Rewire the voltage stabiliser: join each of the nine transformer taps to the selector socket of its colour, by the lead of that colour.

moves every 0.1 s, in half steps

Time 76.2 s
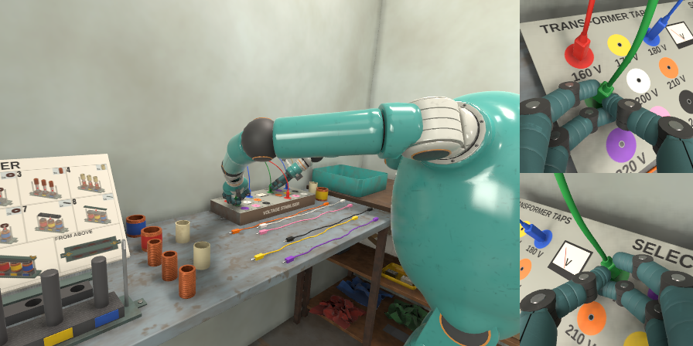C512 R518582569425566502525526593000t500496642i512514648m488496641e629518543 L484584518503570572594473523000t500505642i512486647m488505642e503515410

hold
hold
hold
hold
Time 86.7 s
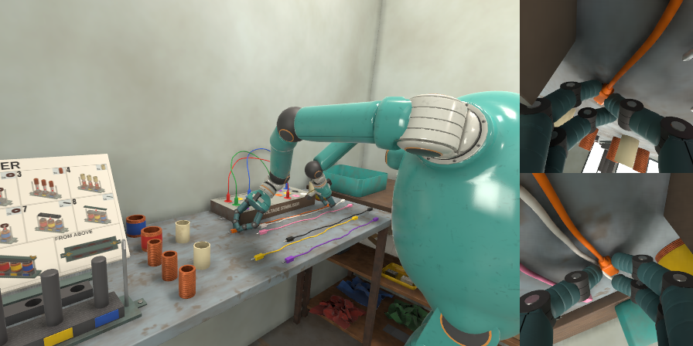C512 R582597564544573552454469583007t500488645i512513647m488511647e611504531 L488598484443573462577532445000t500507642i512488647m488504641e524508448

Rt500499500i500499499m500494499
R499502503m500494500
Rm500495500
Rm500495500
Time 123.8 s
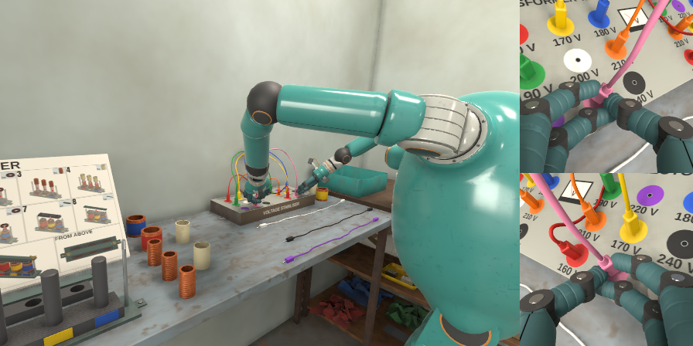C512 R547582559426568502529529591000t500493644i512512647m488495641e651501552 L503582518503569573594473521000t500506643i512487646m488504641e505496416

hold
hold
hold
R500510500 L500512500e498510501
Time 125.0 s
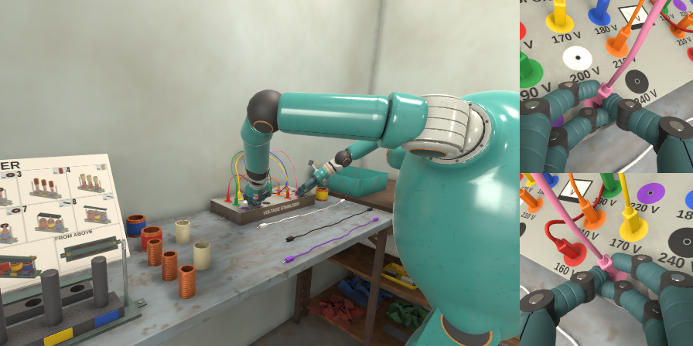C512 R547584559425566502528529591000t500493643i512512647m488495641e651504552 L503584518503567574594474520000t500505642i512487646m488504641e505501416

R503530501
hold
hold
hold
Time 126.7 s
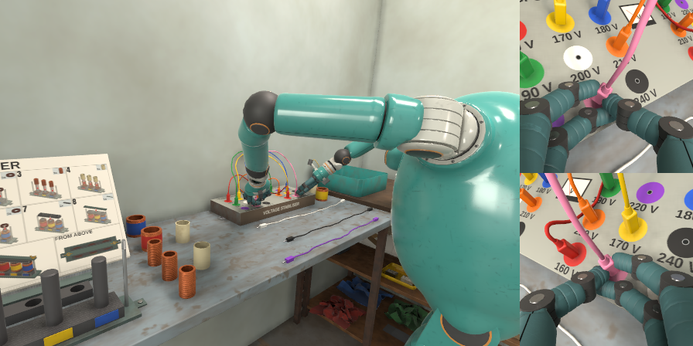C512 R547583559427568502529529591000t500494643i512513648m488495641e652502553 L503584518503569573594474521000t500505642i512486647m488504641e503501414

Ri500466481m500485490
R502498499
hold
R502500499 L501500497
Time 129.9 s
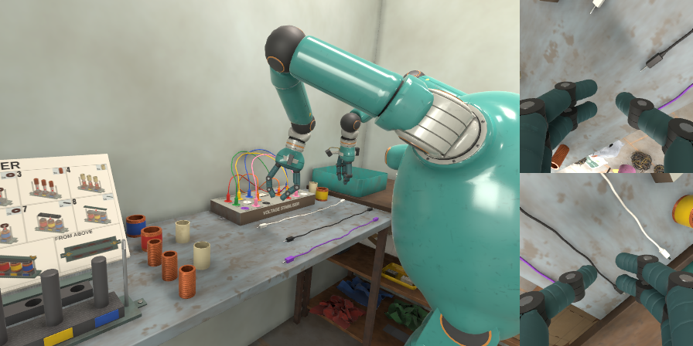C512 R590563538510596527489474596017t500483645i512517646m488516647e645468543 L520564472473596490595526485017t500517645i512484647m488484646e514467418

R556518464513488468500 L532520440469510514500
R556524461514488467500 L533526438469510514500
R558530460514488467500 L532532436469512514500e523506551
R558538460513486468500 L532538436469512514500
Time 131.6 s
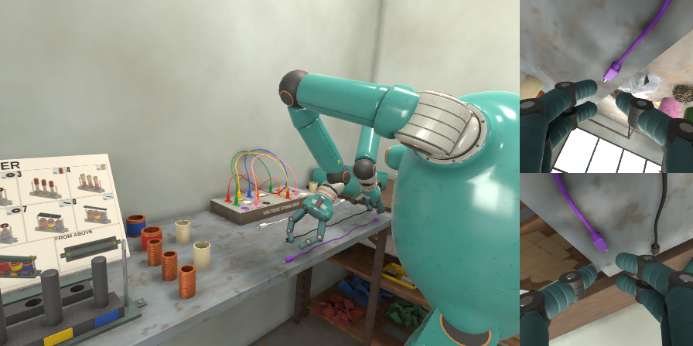C512 R617588523546573550457469585017t500483645i512517646m488516647e615486533 L532589442448574456583532455017t500517645i512484647m488484646e523486446

R513536516500506500500 L482536483
R511538512500506500500 L485540485e487536493
R508534507500504500500 L491536491e482542487
R504526503 L495526496e485532490
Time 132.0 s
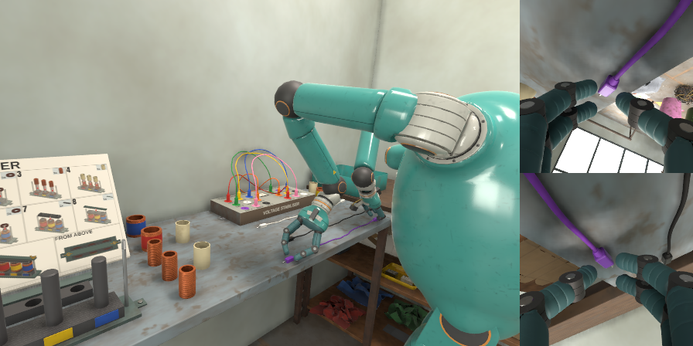C512 R620595526548573548460469586017t500483645i512517646m488516647e616492534 L529597439448573456583531454017t500517645i512484647m488484646e521493444

R501518502t500504500i500496500m500496500 L498518496t500496500i500504500m500504500
Rm500495500 L497514499i500505500m500505500
R498508501t500503501i500496500m500495500 Lt500499502i500505500
Rt500503501i500495500m500495500 L493510504t500500502i500506500m500505500
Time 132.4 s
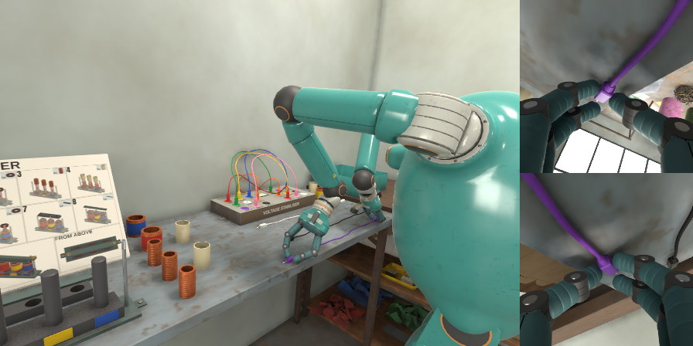C512 R620597526548573548460469586008t500488644i512514647m488512647e616494534 L530598438448573455583531454007t500511644i512486647m488488647e520495444

R497504504t500502501i500500501m500495500 Lt500504502i500501500m500505500
Rt500497501i500500499m500495500 Lm500505500
Rm500495500 Lm500505500
Rt500505499i500493498m500495498 Lt500497499i500506498m500504498
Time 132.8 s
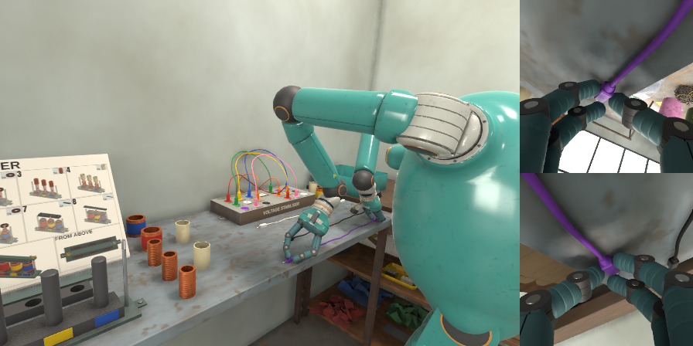C512 R620597526548573548460469586004t500489644i512514647m488507647e615494534 L529598438448573456583531454004t500511644i512487647m488492647e520495444

Rt500519491i500482493m500486492 Lt500483492i500517493m500514492
R497502504t500530481i500473487m500476485 Lt500471483i500527487m500524486
Rt500532477i500470484m500477485 Lt500469479i500529485m500524486
Rt500529479m500482489 L498508501501502497500t500472480m500518489
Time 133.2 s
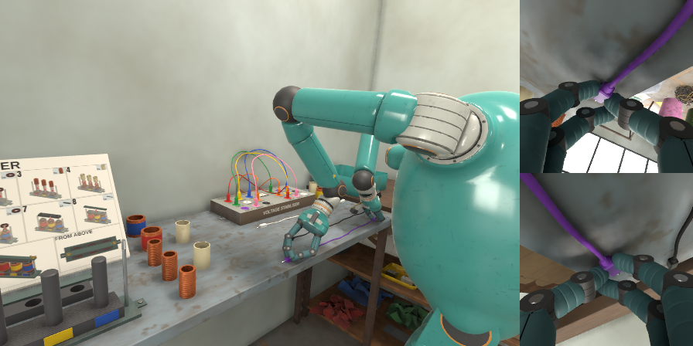C512 R620597526548573549460469586000t500494643i512513646m488497641e615494535 L529598438447573456583532454000t500506642i512487646m488503642e520495444

R496498502t500528481 L496504502
R497482504i500468483m500485491 L497490504t500473482
R494462506501502502500t500525484i500469484m500487492e509460500 L494468506501498497500i500530484
R489436513498506510500t500520489i500473487m500490495e529432507 L489438508509496495500t500476484i500530484m500514491
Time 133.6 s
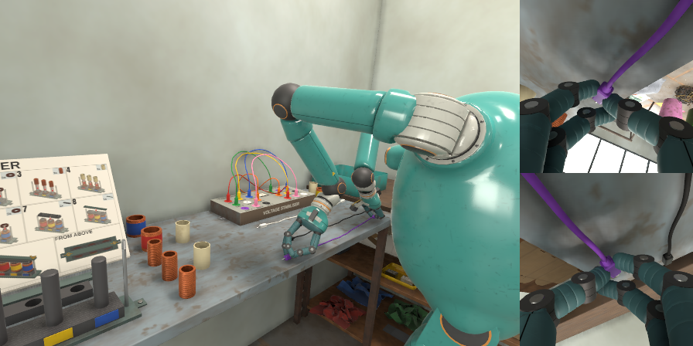C512 R619594527547573548461468586000t500495642i512514647m488497641e616491535 L528595439448573456583531454000t500505642i512486647m488503641e519492443

R481420519497512520500t500515492i500477489m500494497 L484420513518492491500t500481489i500526487m500510494
R474422527496516527500t500509496i500482492m500498499 L480422517523490488500t500486493i500522490m500506497
R465432532496518531500m500498499 L476432524525490487500t500492496i500517493m500502499
R461444537496518531500t500511495 L474444527527488486500t500491496
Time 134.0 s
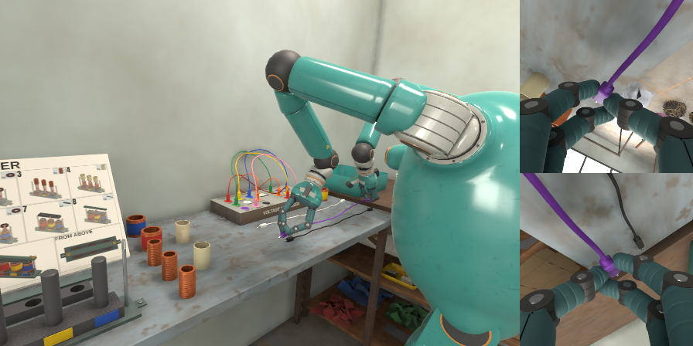C512 R614578532538583542477465591000t500493643i512513647m488499642e630474539 L524580443457584466588531464000t500506643i512486647m488502642e514476427

R459450538496518531500 L470450529527488486500
R457456539496518531500 L469456530527488488500
R454460540496518531500 L469462530527488488500
R453466543498518530500e544484506 L469466532527488486500
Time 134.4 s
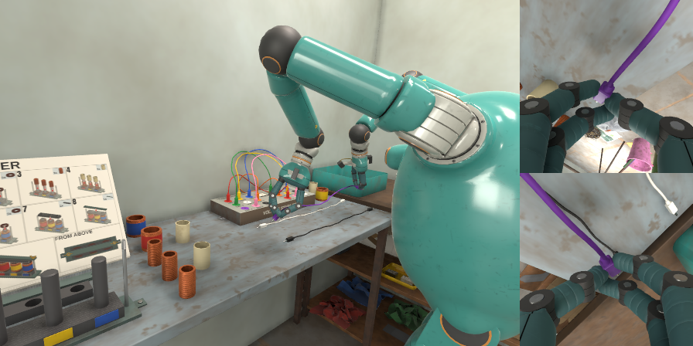C512 R604568540522591535498464593000t500493644i512513647m488499643e644468542 L518570450468593481594528479000t500507643i512487647m488501642e510469409

R450468542496520531500e537488505 L470470534527490486500
R448472543496520531500e533496507 L470472537527490486500
R448478543494518531500e528506510 L469478535526488484500
R443476546494518531500e523508508 L466476538526486484500
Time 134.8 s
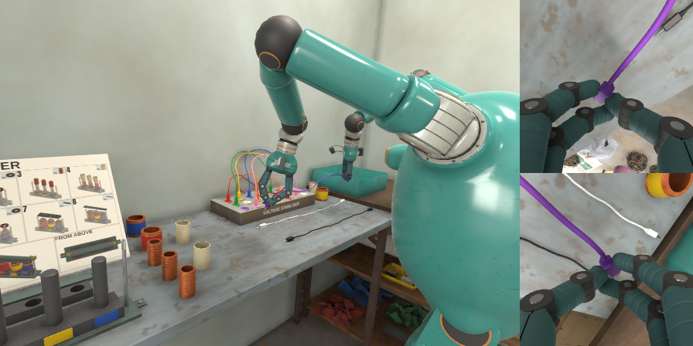C512 R592561549505595530519470593000t500493644i512513647m488499643e651466544 L512564458480598498598520492000t500507643i512487647m488501642e509468397

R443482546493520529500e511512508 L466482538524486481500
R438484546490522528500e504514507 L466484543524486481500
R436486545490520528500 L467486545523486479500
R432490543490520528500 L471490547523486479500
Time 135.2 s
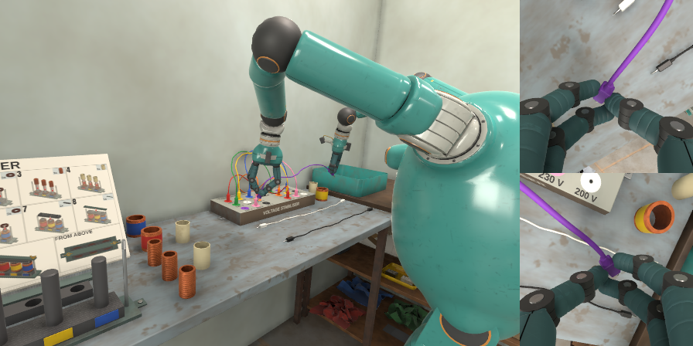C512 R578558559489597524539482590000t500493644i512513647m488499643e652470545 L505560468494599514600506505000t500507643i512487647m488501642e507471392

R430494539489522526500t500513494i500480491m500495498 L473494551521486480500
R427496537489524526500t500511495i500481492m500496499 L475496556521484480500
R424498536491524525500m500496498e466524500 L479500559520482478500
R424502531492524527500 L480504560521482480500
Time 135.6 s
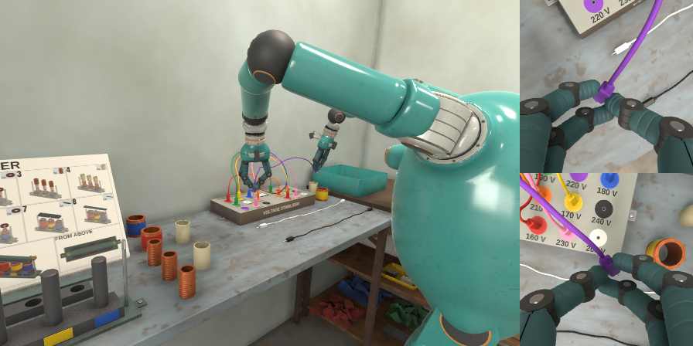C512 R562556567474595519556499583000t500493644i512513647m488499643e646476546 L500559480507596529598488516000t500507643i512487647m488501642e505477394

R424506527493524526500 L483506561522482482500e493526522
R424512522494524528500t500516492i500478490m500493497 L485510562525482482500e493528522
R424514520497524529500t500519490i500476488m500491495 L485514562525484487500t500489495i500517493
R430522517500524530500t500523487i500473486m500488493 L486522559526484489500t500487494i500519492m500505498
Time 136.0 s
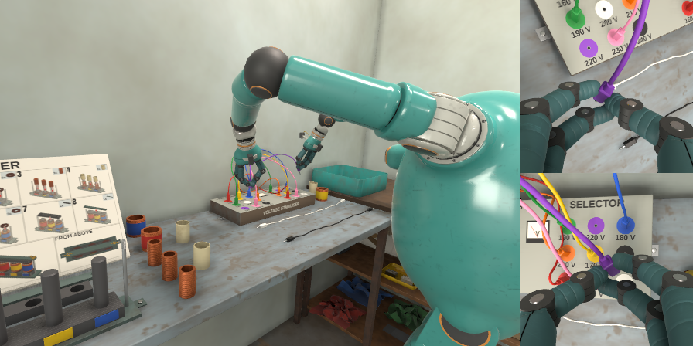C512 R545558572459589521569515571000t500493644i512513647m488498643e638482545 L497560494514588545593473525000t500507643i512487647m488501642e504483399

R436524516503522530500t500525484i500470483m500486491 L488524558527484490500t500489495i500517493m500504498
R447526515507518530500t500528481i500468481m500484489 L489528547528486497500t500487494i500519492m500505498
R456532510511514530500t500529480i500466480m500484489 L492530536529490503500t500489495i500518493m500504498
R468536499510506524500e498554510 L494530523524494507500t500486493i500520491m500507497
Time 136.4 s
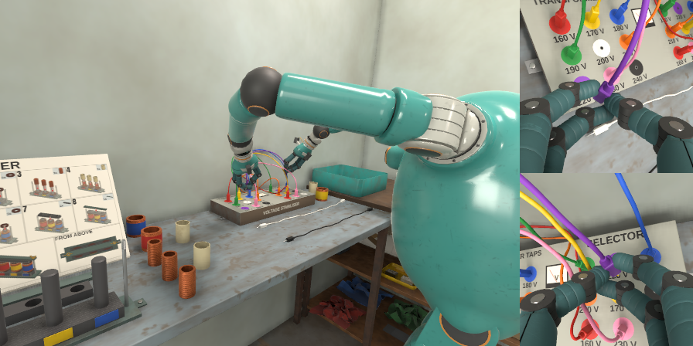C512 R532564575445577531573528562000t500494643i512513647m488496641e631488544 L494566505511577563589464528000t500507643i512487647m488501643e502492401

R479532502511502517500t500530478i500468483e525596525 L494530514517498511500t500489495i500518492m500504498
R488528515514502513500t500528480i500470484m500486491e530606523 L495530512514500513500m500505498
R491526518513502511500t500529479i500468483m500485490e519582510 L498528510510500510500
R494528510509502509500e510562502 L498530505508500507500t500488494
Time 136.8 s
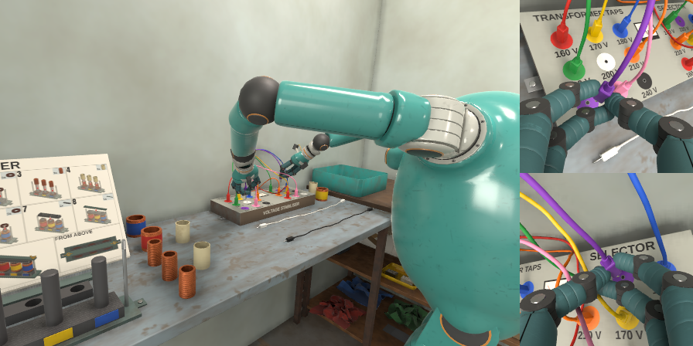C512 R529570577438568538571530563000t500495642i512514647m488496641e636507548 L493572508504570571591468525000t500507644i512487647m488501643e502495401

R496524502t500526483i500470484m500487492e506540499 L499524503
Rt500521488i500474488m500491495
Rt500516492i500479491m500495498
Rt500512495i500482493m500498500
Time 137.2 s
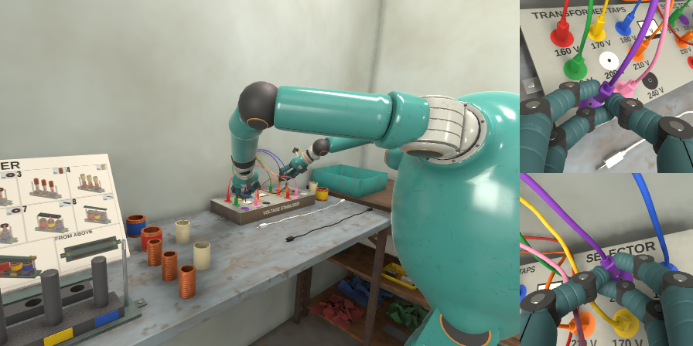C512 R528573577436566539571530564000t500495643i512514648m488497642e636512548 L493575509503568573592469525000t500507644i512487647m488501643e502497402

Rt500512494m500497499
Rt500513493
hold
R499504498503498501500 L500504500501502502500
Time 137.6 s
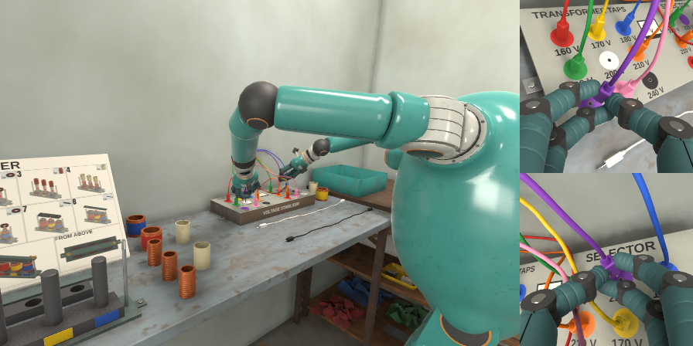C512 R528573577436566539571530564000t500494644i512514648m488498643e636512548 L493575509503568573592469525000t500507644i512487647m488501643e502497402

R500508496509492500500 L499508498501504506500
R499516494511490499500e506524499 L499514498502506508500
R501522497507494501500e508532498 L501518497504504507500
R502524499504498500500e505532497 L501522497502502504500
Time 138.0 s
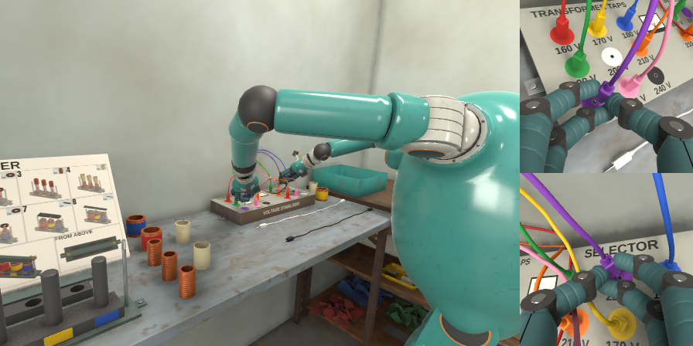C512 R528577576434564540567526569000t500494644i512514648m488498643e637516547 L493578508502567574594473521000t500507644i512487647m488501643e501499402

R500518500503498501500e503524496 L500516500
R500514500e503520496 L500514500
R500514500e503520496 L500512500
R500516500e501522497 L500514500
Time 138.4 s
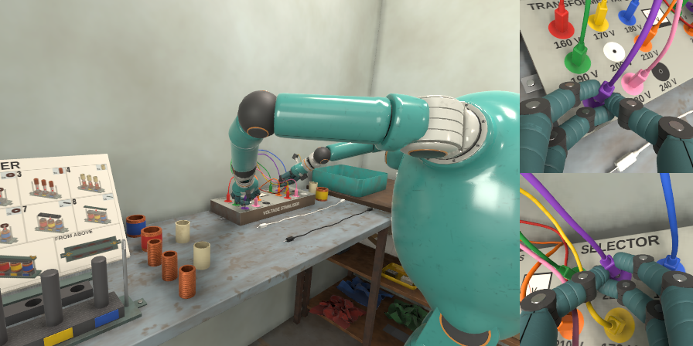C512 R528580576434564540567526570000t500494644i512514648m488498643e638521547 L493581508502567574594473521000t500507644i512487647m488501643e501502402

R500518500e501524497 L500516500
R502514499t500516492i500480492m500494497e503518496 L500514500
R502512499t500519489i500477489m500491495e501512497 L500512500t500485492i500522490m500508496
Rt500522486i500474487m500489493 Lt500481489i500524488m500510494
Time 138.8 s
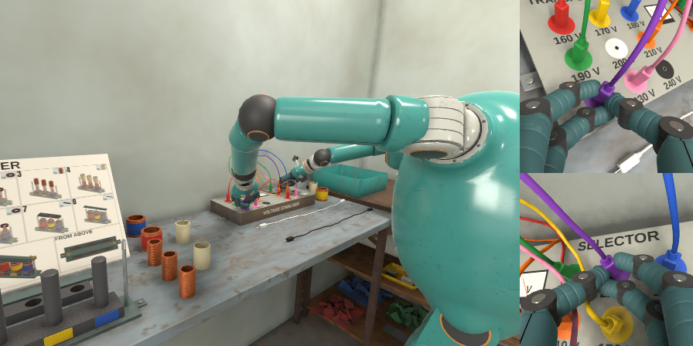C512 R528581576434563540567526570000t500494644i512514648m488497643e638524546 L493583508502567574594473521000t500507643i512487647m488502643e501504402

Rt500525484i500471486m500486492 Lt500478487i500527486m500513492
Rt500528481i500469484m500485490 Lt500475484i500529484m500514491
Rt500530478i500466481m500483489 Lt500473482i500532482m500516490
Lt500472481i500533481m500517489
